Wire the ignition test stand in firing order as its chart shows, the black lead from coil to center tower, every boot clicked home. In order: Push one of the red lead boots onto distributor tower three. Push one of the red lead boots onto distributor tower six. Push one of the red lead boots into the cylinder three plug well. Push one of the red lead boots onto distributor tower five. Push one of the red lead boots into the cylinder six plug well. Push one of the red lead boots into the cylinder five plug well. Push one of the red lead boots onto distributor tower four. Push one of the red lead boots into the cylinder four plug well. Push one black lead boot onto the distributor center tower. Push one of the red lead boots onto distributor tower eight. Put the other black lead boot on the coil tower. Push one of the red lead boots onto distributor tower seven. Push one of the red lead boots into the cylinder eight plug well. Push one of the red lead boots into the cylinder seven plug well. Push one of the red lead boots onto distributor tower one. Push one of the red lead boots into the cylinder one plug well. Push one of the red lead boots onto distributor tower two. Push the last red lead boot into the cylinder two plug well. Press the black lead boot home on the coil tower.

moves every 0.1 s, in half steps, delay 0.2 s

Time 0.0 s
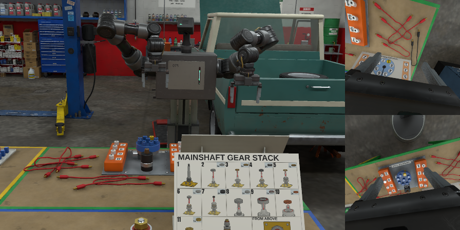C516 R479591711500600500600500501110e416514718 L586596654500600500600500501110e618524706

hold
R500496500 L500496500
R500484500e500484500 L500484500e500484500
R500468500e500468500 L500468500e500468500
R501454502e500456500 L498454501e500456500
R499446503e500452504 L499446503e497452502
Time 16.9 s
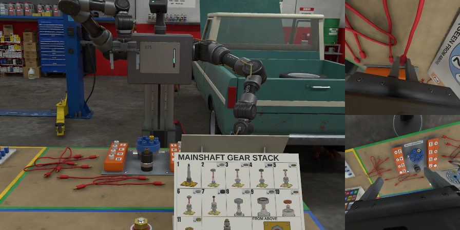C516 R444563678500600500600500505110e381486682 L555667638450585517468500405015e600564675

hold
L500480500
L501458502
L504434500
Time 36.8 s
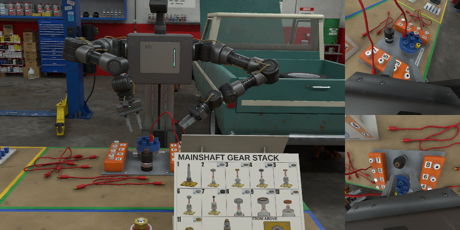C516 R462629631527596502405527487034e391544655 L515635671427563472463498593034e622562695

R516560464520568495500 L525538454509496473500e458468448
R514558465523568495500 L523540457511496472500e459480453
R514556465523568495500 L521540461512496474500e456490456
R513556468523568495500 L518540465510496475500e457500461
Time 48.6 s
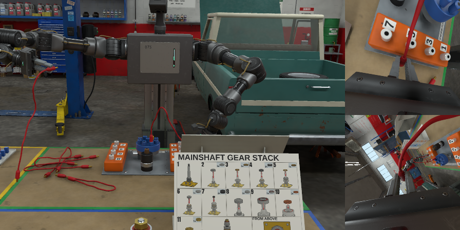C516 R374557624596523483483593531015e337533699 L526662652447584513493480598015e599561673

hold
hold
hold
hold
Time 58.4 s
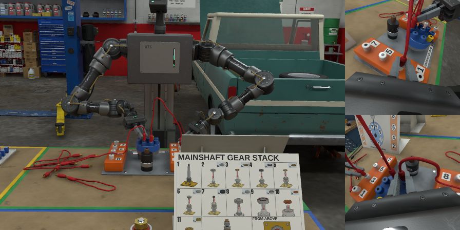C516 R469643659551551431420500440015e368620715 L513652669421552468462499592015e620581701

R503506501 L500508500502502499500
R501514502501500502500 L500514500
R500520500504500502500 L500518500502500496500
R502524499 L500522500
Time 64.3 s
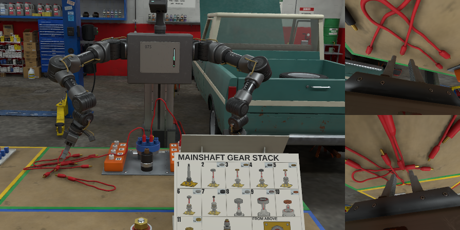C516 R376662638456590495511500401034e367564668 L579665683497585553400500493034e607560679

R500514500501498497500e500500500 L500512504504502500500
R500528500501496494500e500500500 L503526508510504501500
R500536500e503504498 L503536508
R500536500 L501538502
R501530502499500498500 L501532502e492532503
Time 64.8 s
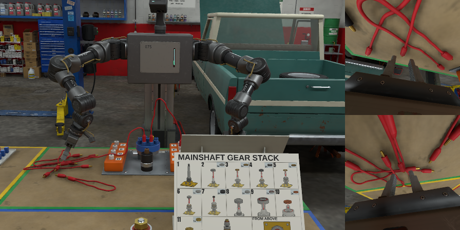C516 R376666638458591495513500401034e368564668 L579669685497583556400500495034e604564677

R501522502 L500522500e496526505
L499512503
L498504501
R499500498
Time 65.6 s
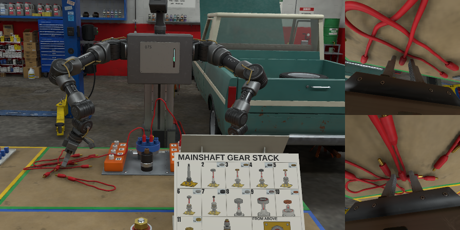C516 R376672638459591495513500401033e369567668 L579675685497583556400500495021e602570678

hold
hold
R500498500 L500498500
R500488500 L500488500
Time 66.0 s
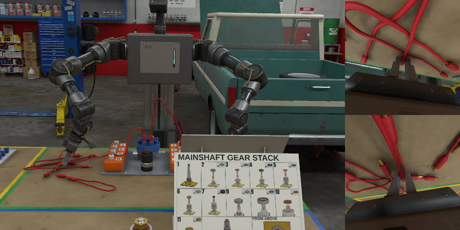C516 R376672638459591495513500401016e369567668 L579675685497582556400500495015e602570678

R500474500 L500474500
R500460500 L500460500
R498456501 L501456502
R500468500 L501470502
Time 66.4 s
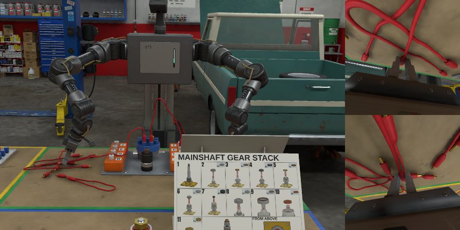C516 R376668638459591495513500401016e367564668 L579671685497583556400500495015e604566678

L500488500
hold
hold
hold
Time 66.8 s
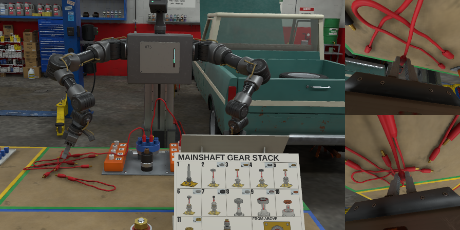C516 R376663638459591495513500401016e366562668 L579666685497583556400500495015e606564679

hold
hold
L499500503
hold
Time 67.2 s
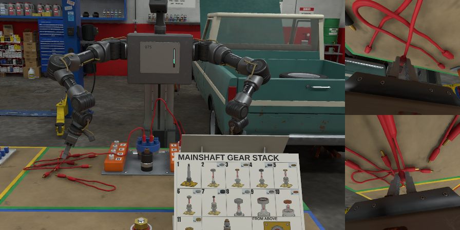C516 R376663638459591495513500401016e366562668 L579666685497582556400500495015e606564679

hold
hold
hold
hold
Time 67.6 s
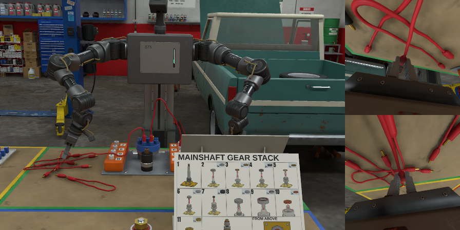C516 R376663638459591495513500401016e366562668 L579666685497582556400500495015e606564679

hold
hold
hold
L500480500
L500458500
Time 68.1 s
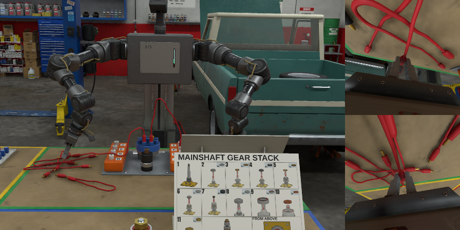C516 R376663638459591495513500401016e366562668 L579666685497582556400500495015e606564679

L501438497
L501422494
L503404486499496506500e521418508
L503390479497492511500
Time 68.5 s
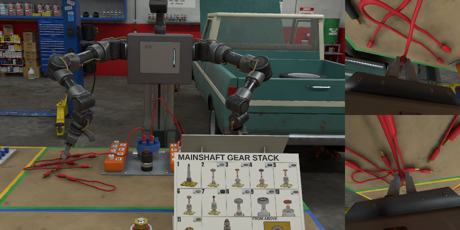C516 R376663638459591495513500401016e367562668 L579656684497583556400500495015e610556681

L504382472492484521500
L507382465488478533500
L510382459483472541500e564438585
L509384454483470544500e552444580
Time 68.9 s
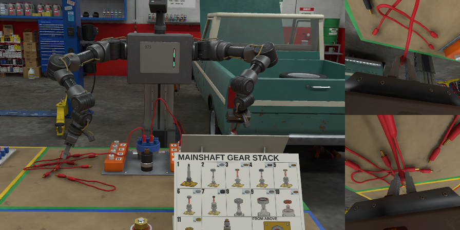C516 R376663638459591495513500401016e367562668 L580633679483584551402488487015e620539690

L509384450481470545500
L508384445482470547500
L507388444482470547500
L509386443480468548500
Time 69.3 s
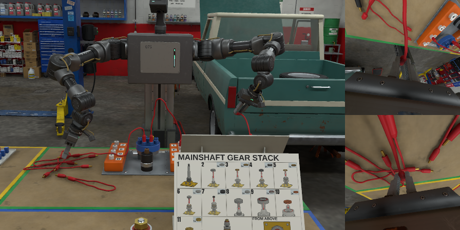C516 R376663638459591495513500401016e367562668 L582608669448579532415456471015e630530707

L510388444479468546500
L510388444479468546500
L509394450479468546500
R498500501 L508402455481470545500
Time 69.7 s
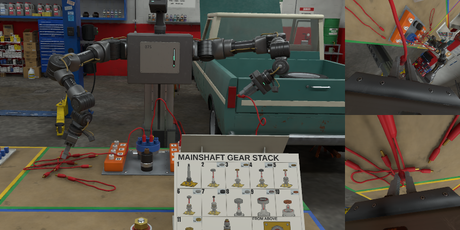C516 R376663638459591495513500401016e367562668 L584584657420559507443427463015e636533719

L507414465483472541500
L506426475484476536500
L506442487489482524500
L504458495496490512500
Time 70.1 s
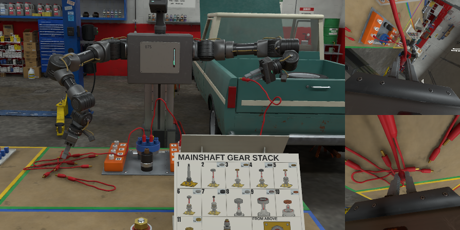C516 R376663638459591495513500401016e366562668 L585564649407532484475410465015e641541732

L502476496499496506500
hold
hold
hold
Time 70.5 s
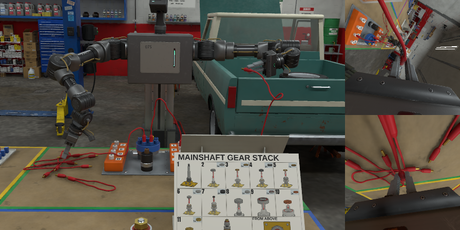C516 R376663638459591495513500401016e366562668 L586556648406524477485407467015e641542735

hold
hold
L498500501
hold
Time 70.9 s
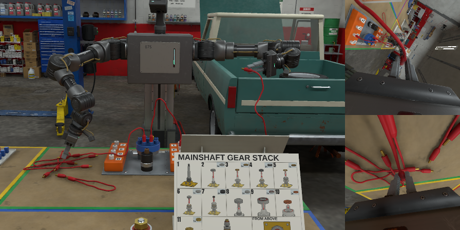C516 R376663638459591495513500401016e366562668 L586557648406523477485407467015e641542735

hold
hold
hold
hold
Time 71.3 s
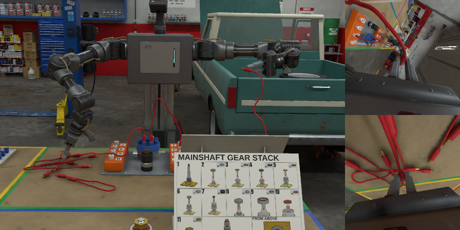C516 R376663638459591495513500401016e366562668 L586557648406524477485407467015e641542735

hold
hold
hold
hold
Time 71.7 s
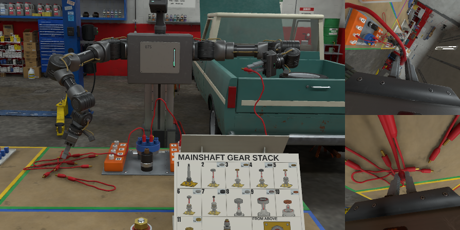C516 R376663638459591495513500401016e366562668 L586557648406524477485407467015e641542735

hold
hold
hold
hold
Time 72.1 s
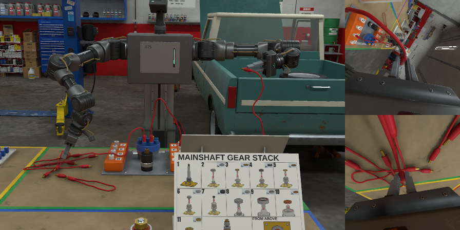C516 R376663638459591495513500401016e366562668 L586557648406524477485407467015e641542735

hold
hold
hold
hold
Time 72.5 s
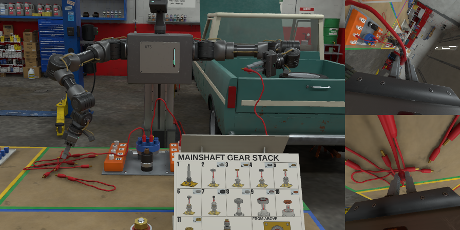C516 R376663638459591495513500401016e366562668 L586557648406524477485407467015e641542735

hold
hold
hold
hold
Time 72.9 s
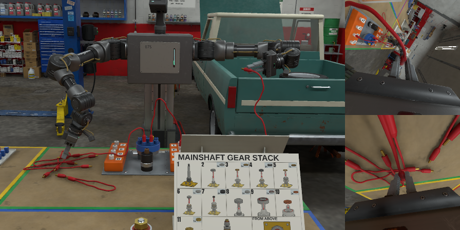C516 R376663638459591495513500401016e366562668 L586557648406524477485407467015e641542735

hold
hold
hold
hold
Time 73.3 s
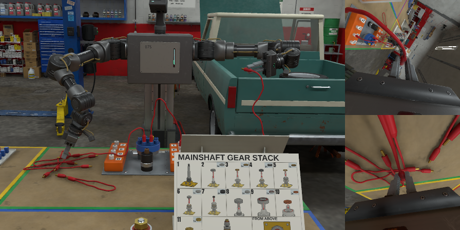C516 R376663638459591495513500401016e366562668 L586557648406524477485407467015e641542735

hold
hold
hold
hold
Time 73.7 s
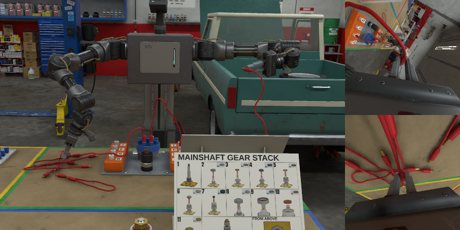C516 R376663638459591495513500401016e366562668 L586557648406524477485407467015e641542735

hold
hold
hold
hold
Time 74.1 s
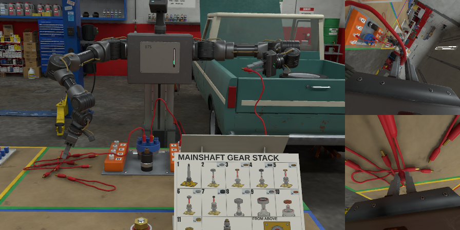C516 R376663638459591495513500401016e366562668 L586557648406524477485407467015e641542735

hold
hold
hold
hold
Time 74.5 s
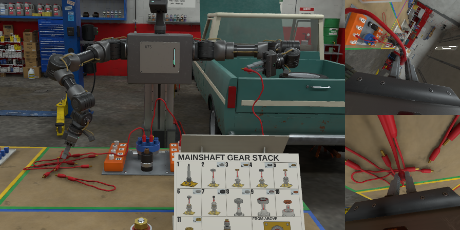C516 R376663638459591495513500401016e366562668 L586557648406524477485407467015e641542735

hold
hold
hold
hold
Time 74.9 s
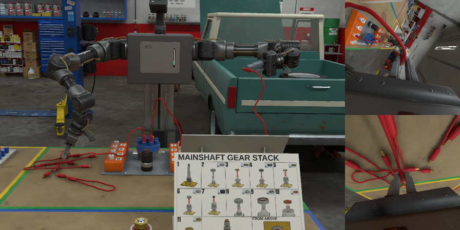C516 R376663638459591495513500401016e366562668 L586557648406524477485407467015e641542735

hold
hold
hold
hold
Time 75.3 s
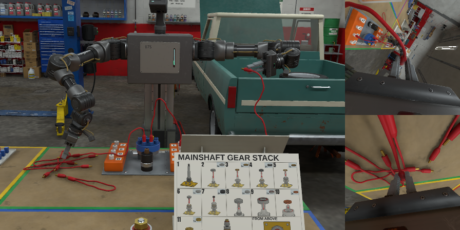C516 R376663638459591495513500401016e366562668 L586557648406524477485407467015e641542735

hold
hold
hold
hold
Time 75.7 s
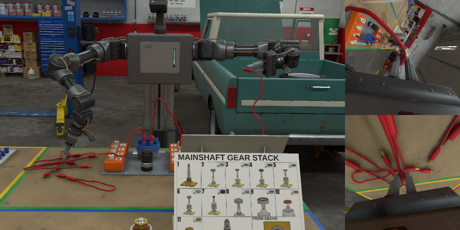C516 R376663638459591495513500401016e366562668 L586557648406524477485407467015e641542735

hold
hold
hold
hold
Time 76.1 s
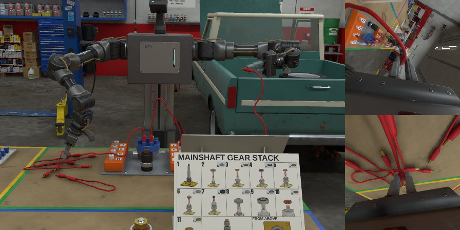C516 R376663638459591495513500401016e366562668 L586557648406524477485407467015e641542735

hold
hold
hold
hold
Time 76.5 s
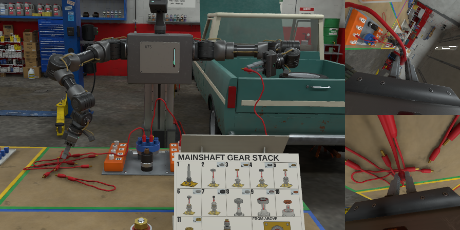C516 R376663638459591495513500401016e366562668 L586557648406524477485407467015e641542735

hold
hold
hold
hold
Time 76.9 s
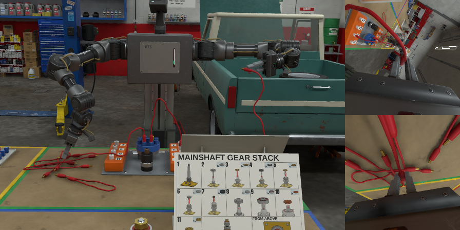C516 R376663638459591495513500401016e366562668 L586557648406524477485407467015e641542735

hold
hold
hold
hold
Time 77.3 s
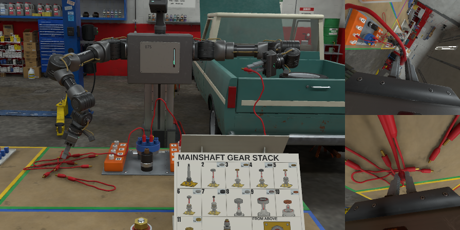C516 R376663638459591495513500401016e366562668 L586557648406524477485407467015e641542735

hold
hold
hold
R501492502 L498518501
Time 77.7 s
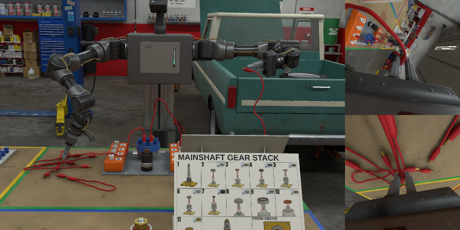C516 R376663638459591495513500401016e366562668 L586557648406524477485407467015e641542735

R503484501e502484496 L497538502
R507480500498500497500e498474497 L494558509
R512480504496502493500e489472502 L486574516497500499500
R514480508494504490500 L473588529494500499500
